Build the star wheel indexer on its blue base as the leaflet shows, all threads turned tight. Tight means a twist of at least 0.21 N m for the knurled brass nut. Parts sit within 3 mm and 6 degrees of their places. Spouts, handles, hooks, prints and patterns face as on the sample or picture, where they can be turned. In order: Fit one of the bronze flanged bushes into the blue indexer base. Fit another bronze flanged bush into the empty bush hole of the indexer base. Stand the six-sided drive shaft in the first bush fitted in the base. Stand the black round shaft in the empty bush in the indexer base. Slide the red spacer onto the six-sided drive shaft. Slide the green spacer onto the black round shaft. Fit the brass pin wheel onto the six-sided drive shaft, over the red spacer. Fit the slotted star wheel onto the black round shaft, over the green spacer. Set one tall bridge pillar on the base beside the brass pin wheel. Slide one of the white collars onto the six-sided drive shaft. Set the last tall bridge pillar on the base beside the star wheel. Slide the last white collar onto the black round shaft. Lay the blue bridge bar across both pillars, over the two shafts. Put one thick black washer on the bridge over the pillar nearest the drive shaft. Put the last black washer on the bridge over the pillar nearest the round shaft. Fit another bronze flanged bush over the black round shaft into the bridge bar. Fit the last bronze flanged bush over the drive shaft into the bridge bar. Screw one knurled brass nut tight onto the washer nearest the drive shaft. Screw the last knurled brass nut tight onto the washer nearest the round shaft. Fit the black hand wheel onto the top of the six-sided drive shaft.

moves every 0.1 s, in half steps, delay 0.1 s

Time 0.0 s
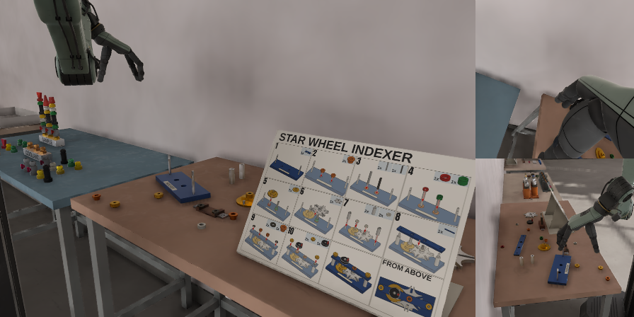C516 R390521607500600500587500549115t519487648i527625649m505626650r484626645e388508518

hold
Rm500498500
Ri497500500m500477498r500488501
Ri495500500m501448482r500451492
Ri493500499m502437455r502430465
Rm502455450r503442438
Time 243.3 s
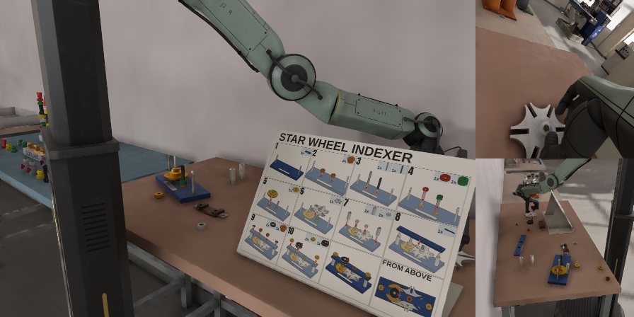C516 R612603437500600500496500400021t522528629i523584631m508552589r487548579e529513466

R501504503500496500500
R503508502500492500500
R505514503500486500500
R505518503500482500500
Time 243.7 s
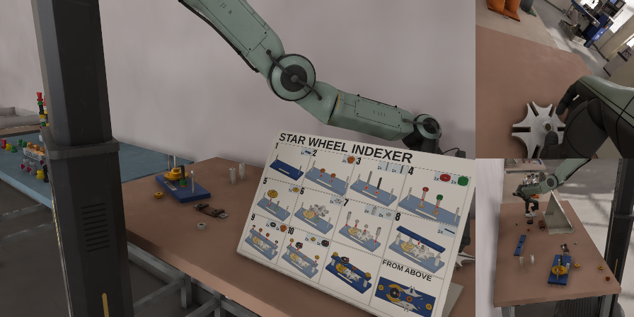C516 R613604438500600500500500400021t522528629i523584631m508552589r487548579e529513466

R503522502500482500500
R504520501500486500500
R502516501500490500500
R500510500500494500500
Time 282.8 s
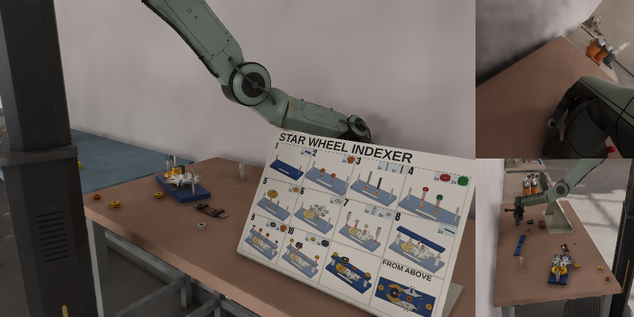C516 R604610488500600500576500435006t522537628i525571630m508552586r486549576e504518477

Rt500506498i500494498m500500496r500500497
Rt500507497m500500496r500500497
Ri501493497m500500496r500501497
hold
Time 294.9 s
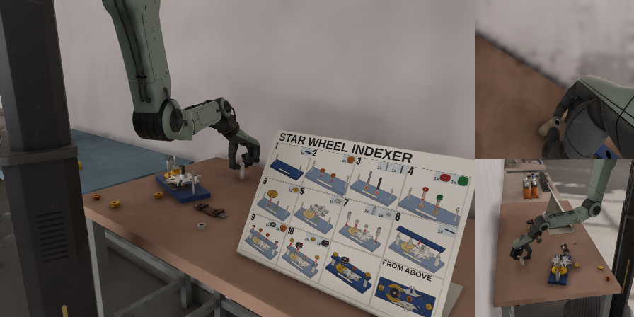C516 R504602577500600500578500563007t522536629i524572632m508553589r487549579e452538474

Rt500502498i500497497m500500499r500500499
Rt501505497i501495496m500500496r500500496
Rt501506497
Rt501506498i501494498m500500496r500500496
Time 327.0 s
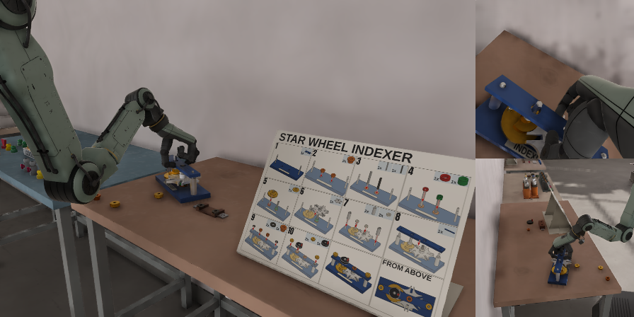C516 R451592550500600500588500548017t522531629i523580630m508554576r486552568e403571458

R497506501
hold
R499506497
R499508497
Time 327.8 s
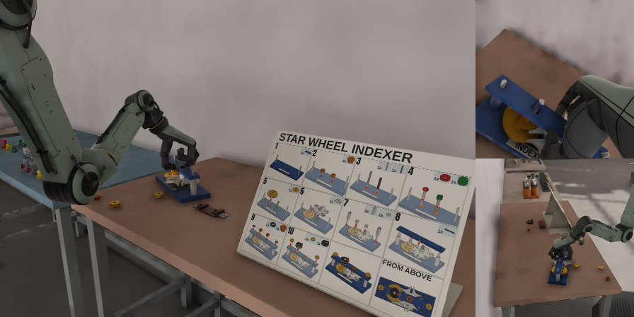C516 R451593550500600500588500548017t522531629i523580630m508554576r486552568e402572458

Rt500510496i502489495
Rt500504499i501496499
Rt500499500i500501500
hold
R500502500t500499500
Rt500499500i500501500
Rt500496500i499503500
Rt500494500i499506500m500499504r500498503
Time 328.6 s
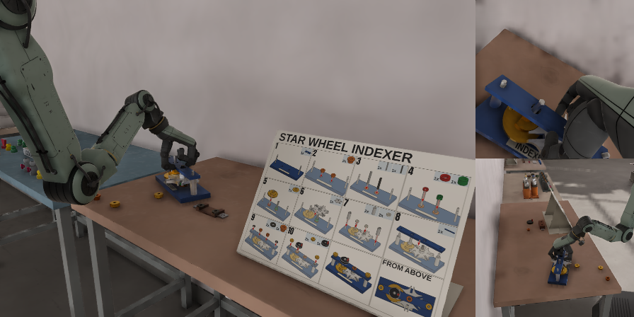C516 R451594550500600500588500547020t522529629i523582631m508554576r486552568e402572458

Rm500499508r500497507
Rt500499500m500498509r500497508
Rm500500508r500499507
Rm500501505r500500505
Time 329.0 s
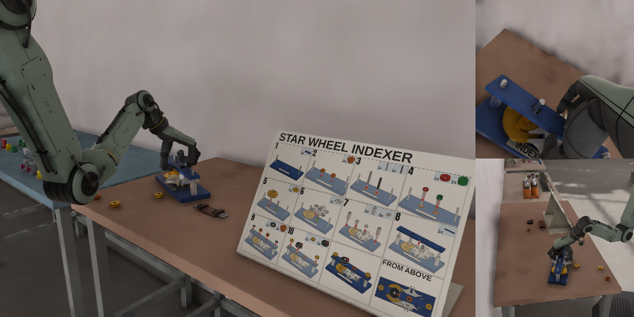C516 R451594550500600500588500547027t522523629i522588631m508552583r487549574e402572457

Ri500499500m500501503r500500503
Rm500500502
Rr500500501
R500498500t500499500i500502500
R500488500
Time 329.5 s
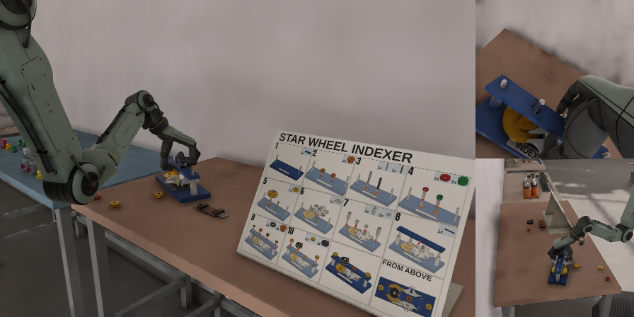C516 R451594550500600500588500547026t522524629i522587631m508552589r487549579e402572458

R500476500
R500460500
R501446498500498500500
R505446489500494500500
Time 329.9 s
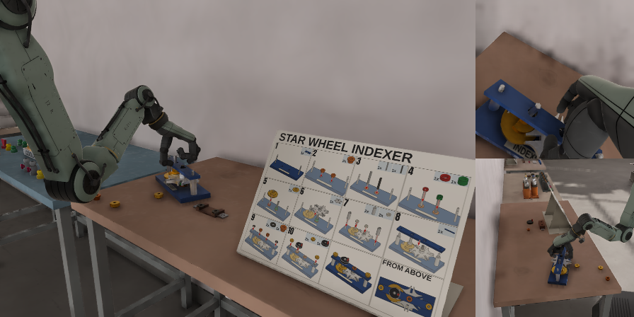C516 R451589550500600500588500548028t522523629i522589631m508552589r487549580e403571459

R510454478499490502500
R521472457499486502500
R532490437500482500500
R539508423500478500500
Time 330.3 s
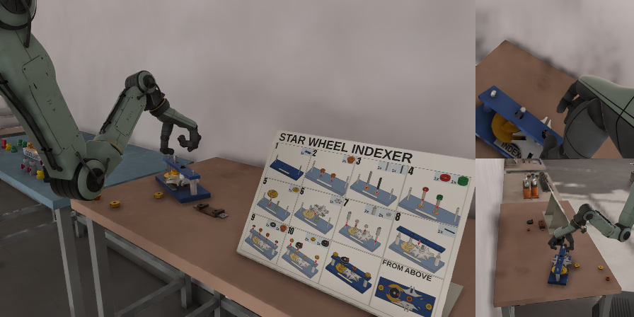C516 R454579545500600500584500554028t522523629i522589631m508552589r487549580e405571459

R542518415500476500500
R542528415500476500500
R541534417500478500500
R541542419500478500500
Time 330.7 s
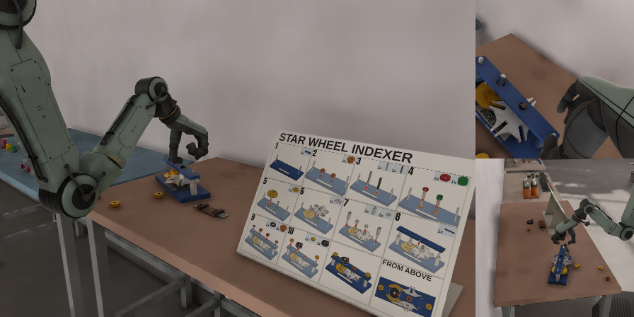C516 R464583525500600500572500570028t522523629i522589631m508552589r487549580e404575441

R539546423500476500500
R533550431500478500500
R529552442498482499500
R519550460498484499500
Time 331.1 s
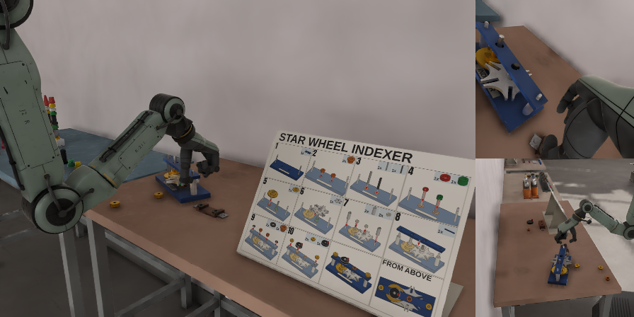C516 R471592511500600501560499580028t522523629i522589631m508552589r487549580e401577433

R511542476498488499500
R506532487498492499500
R503520495500496500500
R501508498500498500500
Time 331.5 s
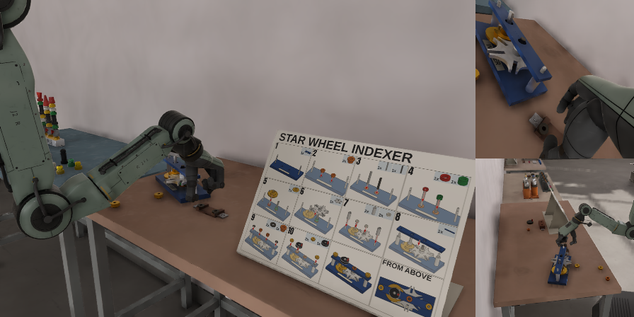C516 R474602504500600500552500586028t522523629i522589631m508552589r487549580e398577430

hold
hold
R496506502t500503500i500498500
R492512504t500506500i500495500
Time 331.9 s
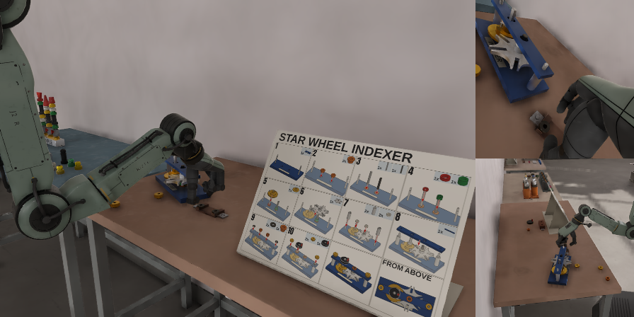C516 R474603504500600500551500586028t522523629i522589631m508552589r487549580e398577429

R492520504
R496524502i500495500
R499520502t500502500i500497500
R500512500t500498499
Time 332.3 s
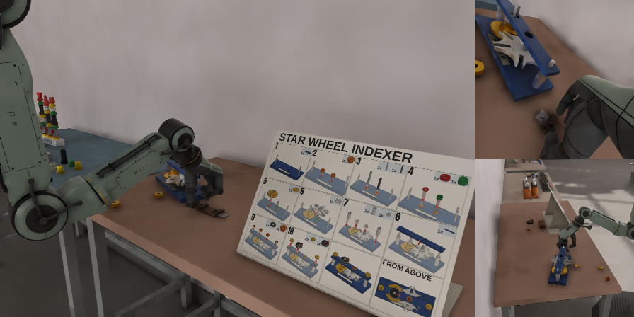C516 R473607505500600500551500586020t522529629i522584631m508552589r487549580e396577428

Rt501503498i501495498m500500498r500500498
R500500500t500501500i500499500m499500500r500499500
Rt500502500i500498500
Rt500499501i500502501m500500501r500500501
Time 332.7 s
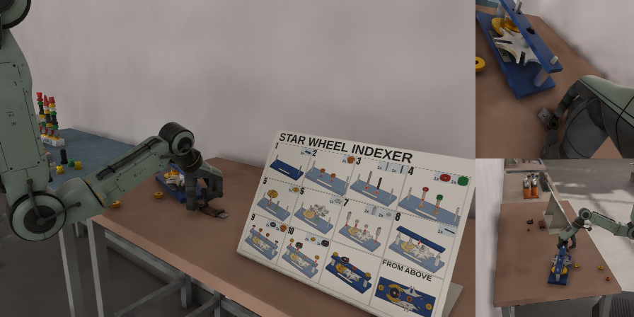C516 R473608505500600500551500586016t522531628i523580630m508552588r487549579e395577428

Rt500501500i500499500
Rt500504500i501495500
Rt500505500
Rt500504500i501495500
Rt500503500i500495500
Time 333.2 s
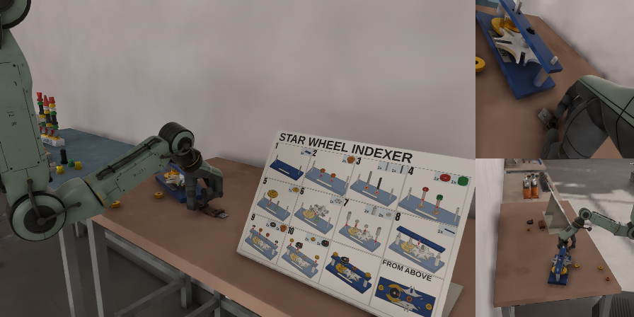C516 R473608505500600500551500586010t522535629i524576630m508552589r487548580e396577428

Ri500495500
Rt500502500i500495500
Rt500503500i501495500
Rt500501499i500498499
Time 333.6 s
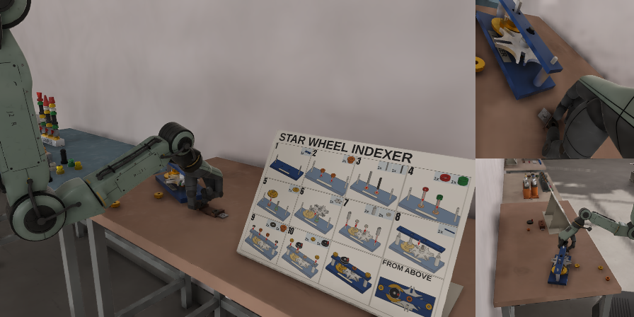C516 R473608505500600500551500586006t522537629i524571631m508552589r487548580e396577428

Rt501503497i501496497m500500497r500500497
Rt501506496i501494496m500500496r500500496
Ri501495497m500500496
Rt500507497i501493497m500500496r500500497
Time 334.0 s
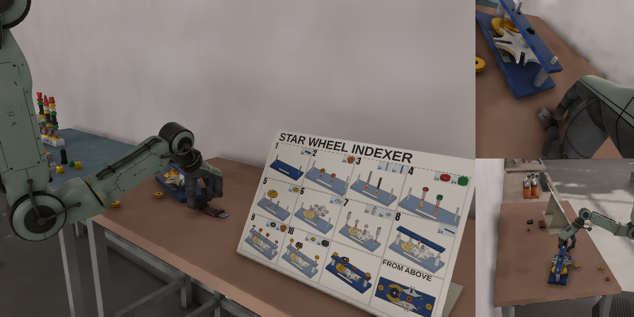C516 R473608505500600500551500586006t523537629i524571631m508552587r487549577e396577428

Rm500500496r500500497
Rm500500496r500500497
R500498500m500500496r500501497
R500488500m500500496r500501497
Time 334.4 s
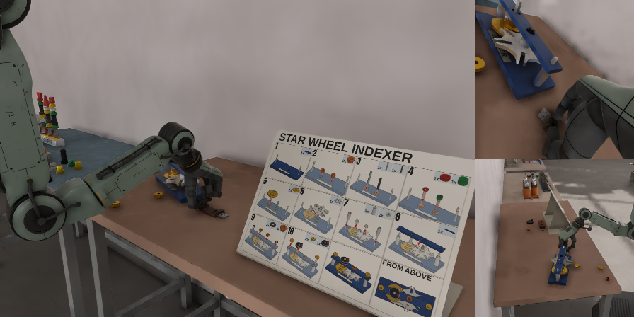C516 R473608505500600500551500586006t523537629i524571631m508552581r487549573e396577428

R499476502
R498458506m500501497r500501497
R495442511
R488430526
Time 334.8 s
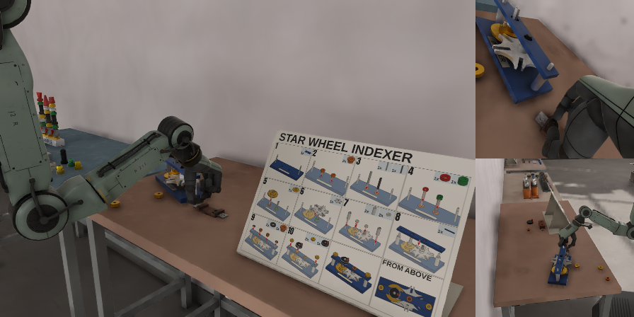C516 R473603505500600500551500586006t523537629i524571631m508553577r487550570e397577429

R480424542m500501499r500502499
R472430561
R465442575
R458458585
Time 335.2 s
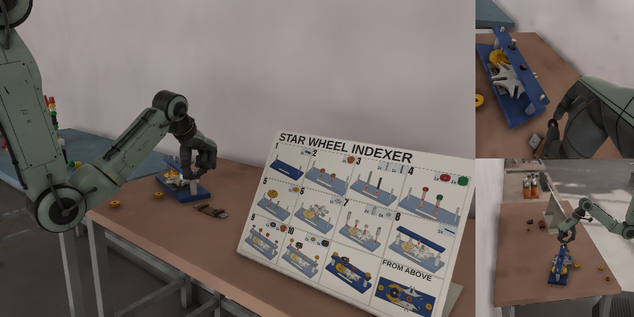C516 R468587514501600500551500586006t523537629i524571631m508554575r486552568e404576436

R458470590
R457478591
R456486593
R456494593
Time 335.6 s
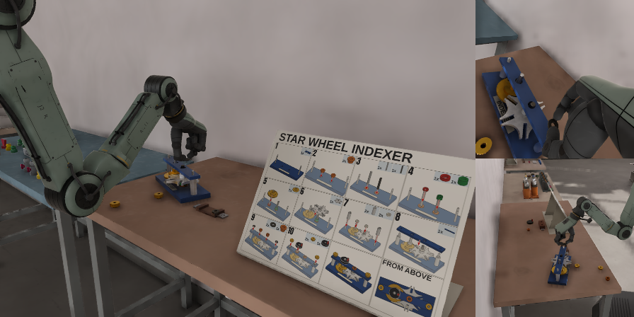C516 R459580534500600499551500586006t523537629i524571631m508554575r486552568e408573449

R456498593
R456500593
R457504591
R458510585
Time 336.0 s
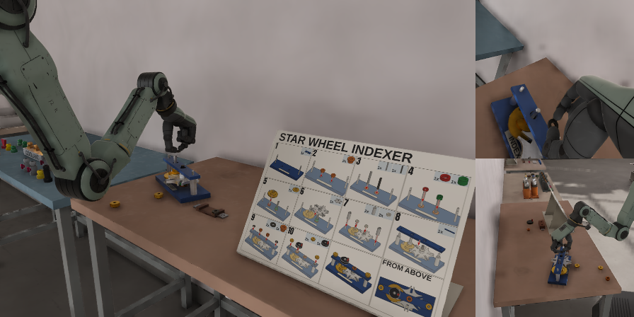C516 R449579554500600499551501586006t523537629i524571631m508554575r486552568e408569461

R461514577
R468516563
R478518548
R489518528
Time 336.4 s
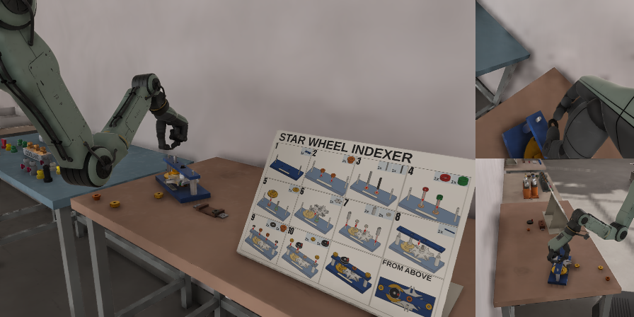C516 R440582571500600499551501586006t523537629i524571631m508554575r486552568e406565471

R495514511
R498508503
hold
hold
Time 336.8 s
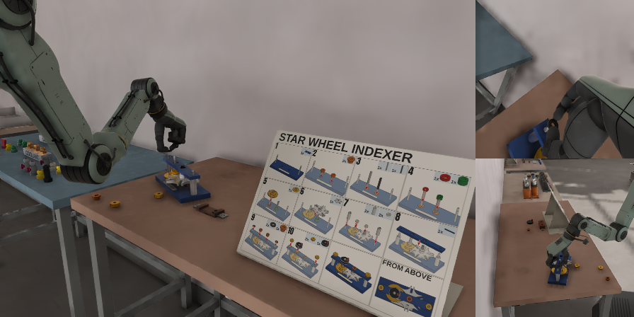C516 R439585576500600500551500586006t523537629i524571631m508554575r486552568e406565473

hold
R501510498
R499518497
R498518499
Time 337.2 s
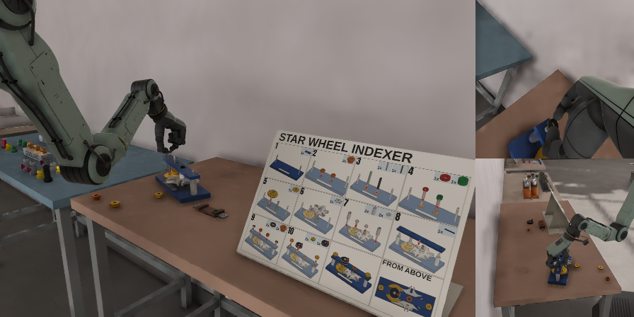C516 R439586575500600500551500586006t523537629i524571631m508554575r486552568e406565472

R500514500
hold
R500502500
hold
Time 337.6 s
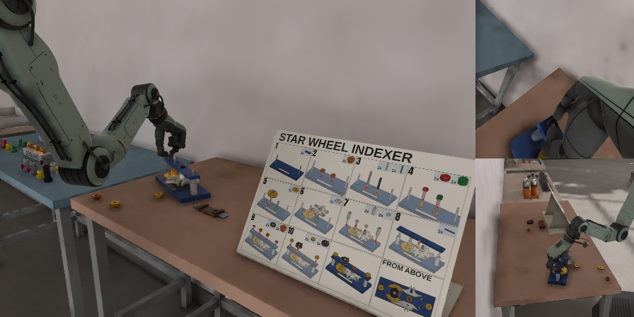C516 R439589575500600500551500586006t523537629i524571631m508554575r486552568e405566471

hold
R500504500
R500510500
R500510500
R500506500t500507498i502492496
hold
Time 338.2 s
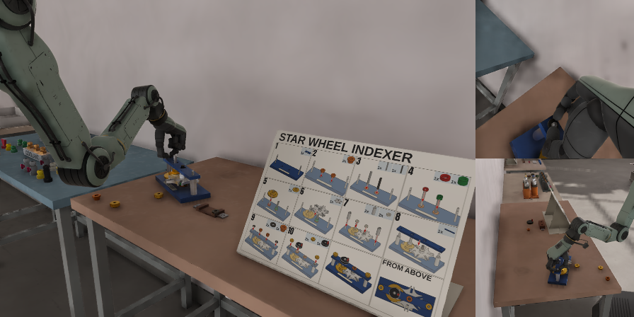C516 R439590576500600500551500586006t523537629i524571631m508554575r486552568e405566471

hold
hold
Rt500504498i500496498
Rt500500499i499500500
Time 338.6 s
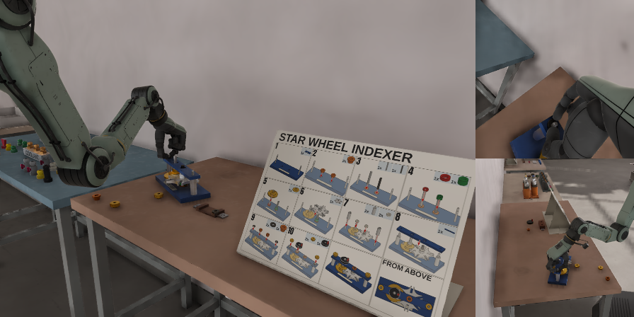C516 R439591576500600500551500586007t523537629i525571631m508554575r486552568e405566471

Rt500499500i500501500
hold
Rt500498500i500502500m500500501r500500501
Rt500496500i499507500m500499506r500498505
